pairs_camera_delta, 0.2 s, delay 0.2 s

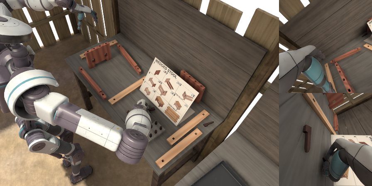R 66 130 1565, 53 41 74, -20 -79 58, 0, tips 24 45 133, 27 74 134, 9 55 81. L -382 -510 1560, 0 61 80, -79 49 -37, 119, tips 21 14 152, 30 -130 154, 6 -130 154. Base. Camera 1323, 0 -61 -79

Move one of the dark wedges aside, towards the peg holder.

R: position x=+0 y=+1 z=+1 rotation rx=-0.1 ry=+0.0 rz=+0.0 grip=+14 thumb thumb_x=+0 thumb_y=-11 thumb_z=+0 index index_x=-2 index_y=+11 index_z=+1 middle middle_x=+0 middle_y=-1 middle_z=+5 | L: position x=+0 y=+0 z=+0 | base forward=+0 left=+0 turn_left=+0.0
